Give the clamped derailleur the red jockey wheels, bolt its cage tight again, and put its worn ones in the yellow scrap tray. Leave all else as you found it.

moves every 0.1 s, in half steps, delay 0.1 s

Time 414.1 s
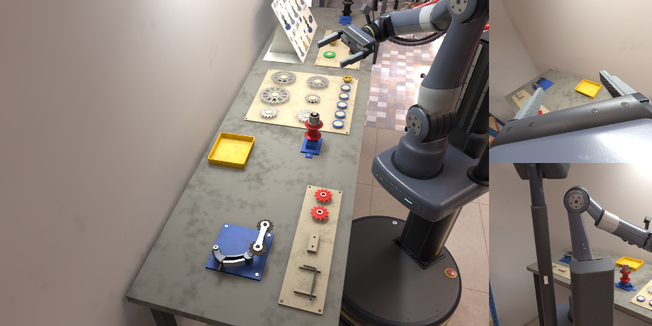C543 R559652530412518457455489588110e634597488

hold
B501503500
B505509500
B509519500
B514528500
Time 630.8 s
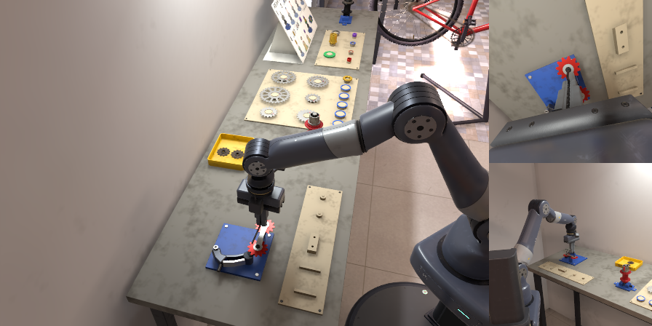C543 R503713416500600500591500458003e580620407

R495504505500540500500
R497502506500538500500
R497502506500538500500
R497502506500540502500
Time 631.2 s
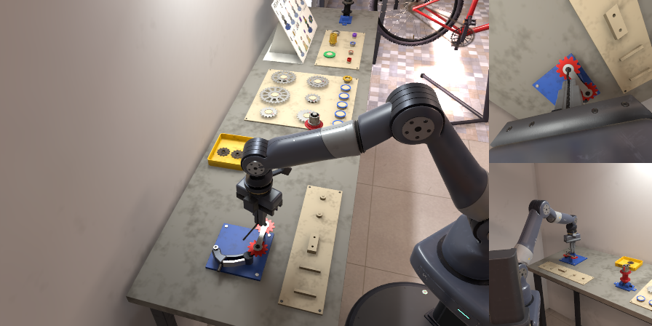C543 R502713417500600500573500431003e579621407

R497502506500540500500
R497502506500540500500
R499502508500538500500
R499500508500538502500
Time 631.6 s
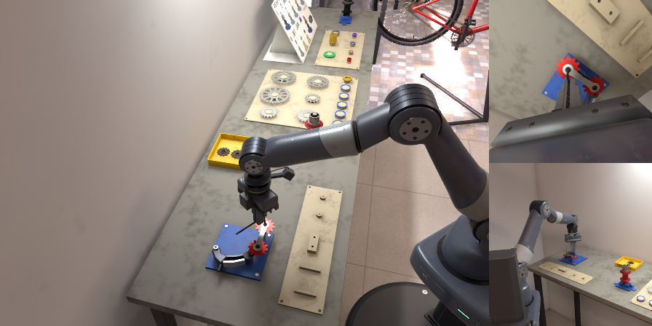C543 R502713418500600500553499415003e578621408

R499502508500540500500
R499502508502540500500
R501502508502538500500
R501502508500540500500
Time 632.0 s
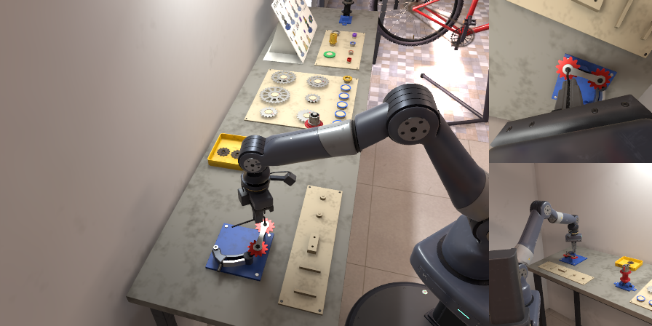C543 R501713419500600500527500404003e578622408

R501502508500540500500
R503502508502540500500
R503502508502540500500
R503502508500540500500
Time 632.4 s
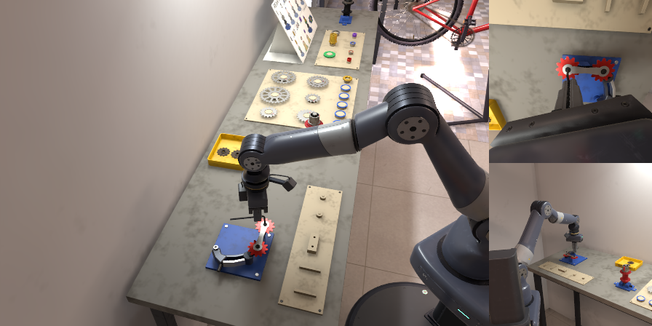C543 R501713421500600500499500400003e578622409

R503502508500538500500
R503504506500530500500
R503504505500520500500
R503502505500516498500
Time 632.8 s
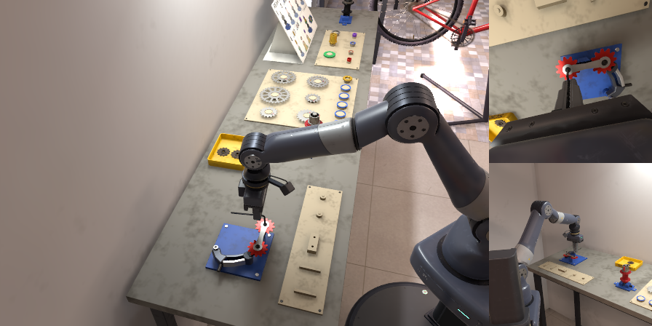C543 R501713422499600499477499403003e578622409

R503502505500516498500
R503502505502514500500
R504504503502514500500
R504504503500514498500
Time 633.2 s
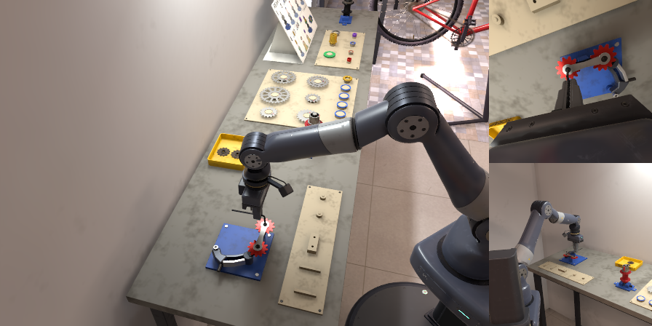C543 R501713422499600500468500405003e578621409

R504504503500514498500
R505502505500516500500
R505502505500516500500
R506504503500514498500
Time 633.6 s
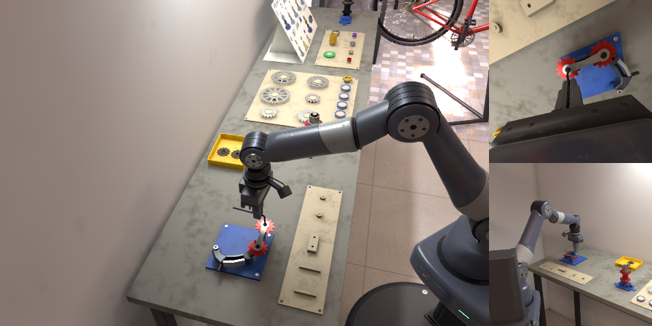C543 R501712423499600500460499409003e578621410

R504504503500514498500
R506502503500514498500
R506502503500516498500
R506502503500516498500
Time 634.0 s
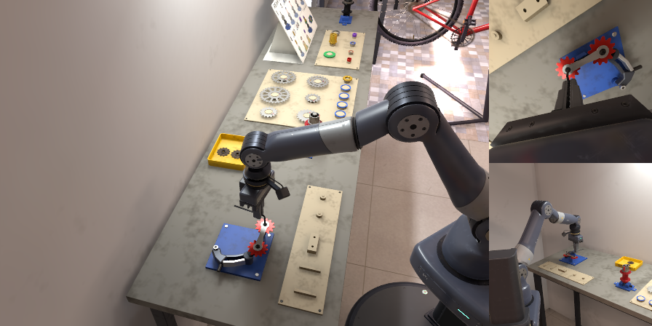C543 R502713423499600500450500413003e578621410

R506504503500516498500
R506504503500516498500
R506502503500516498500
R502498500500500500500
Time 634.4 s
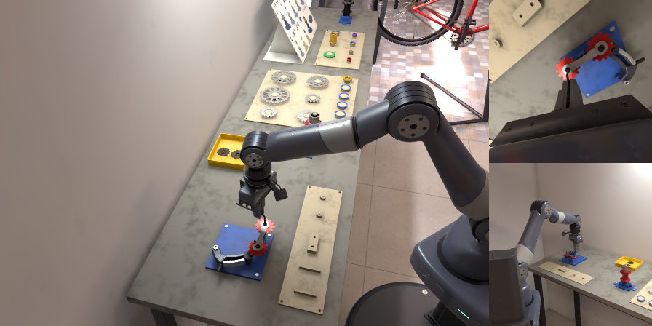C543 R502713423499600500443500418003e579621410

hold
hold
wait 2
R502498500500504500500
R504498503500516500500
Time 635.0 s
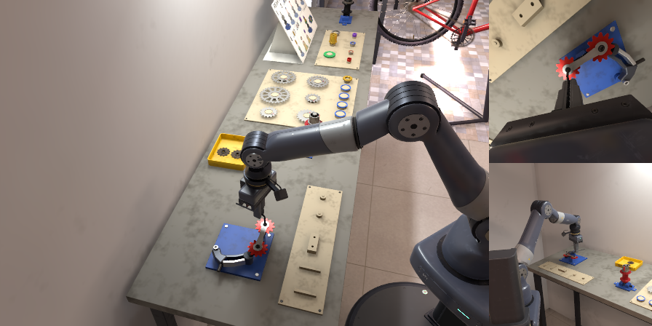C543 R502712423499600500445500417003e579621410

R505500505500530500500
R505500505500538500500
R507500505500540500500
R507500505500540500500
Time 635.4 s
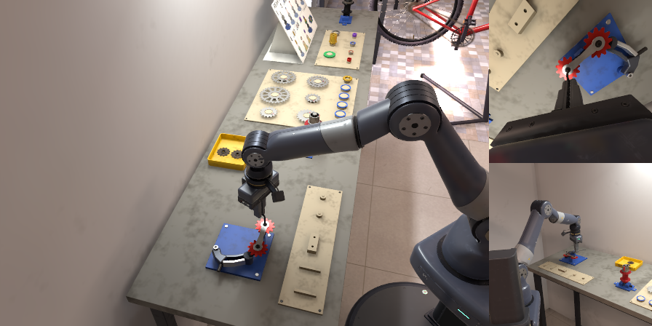C543 R503712424498600501427499431003e579620410

R509500505498540498500
R509500505498540498500
R510500503500542498500
R512500504500542498500
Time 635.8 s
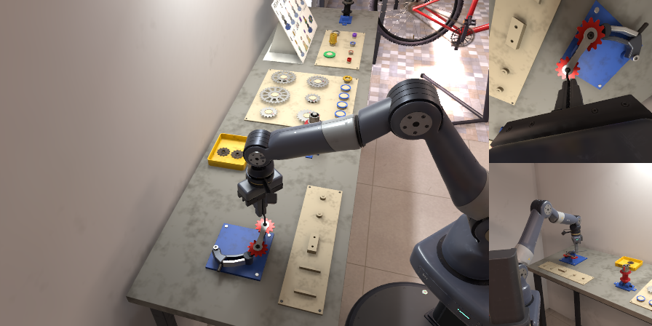C543 R503712425499600500413499451003e580620410

R512500504500542498500
R512500502498542498500
R512500502498538498500
R512500502500526500500
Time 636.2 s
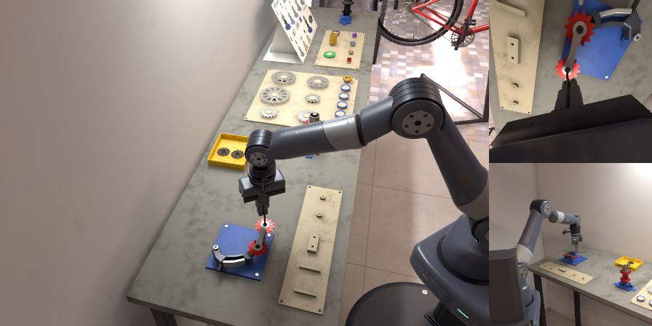C543 R505712425499600500403499476004e581619410

hold
hold
hold
hold
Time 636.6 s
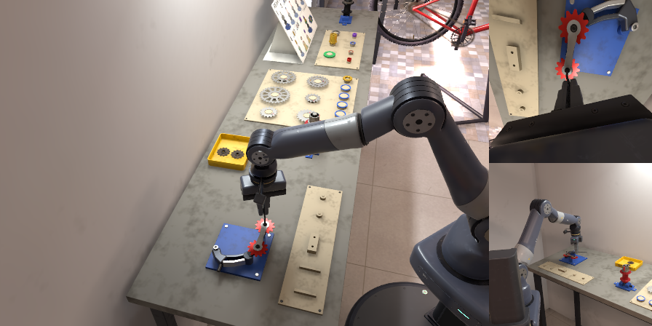C543 R505712425498600500402498483004e581619410

R504500499500492498500
R500500498501484496500
R500500498500488498500
hold
